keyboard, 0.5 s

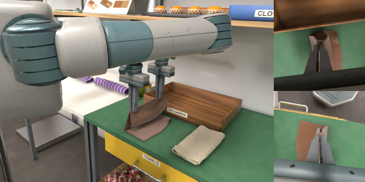R -5 407 839, 0 100 0, -77 0 64, 5. L 124 407 991, 0 100 1, 77 0 -63, 5. Base. Camera 529, 1 36 93, 100 -3 0

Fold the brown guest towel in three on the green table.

R> x1 L> x1
